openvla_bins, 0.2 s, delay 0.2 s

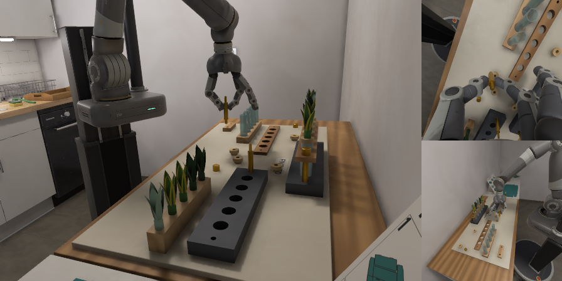R 52 -125 1018, 7 90 44, 100 -8 1, 8, tips 0 -18 175, 30 95 176, 0 14 178, -30 95 176. Camera 380, -5 -95 -30

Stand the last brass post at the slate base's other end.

125 140 91 130 156 136 0 128 128 128 128 128 128 128 128 128 128 128 128
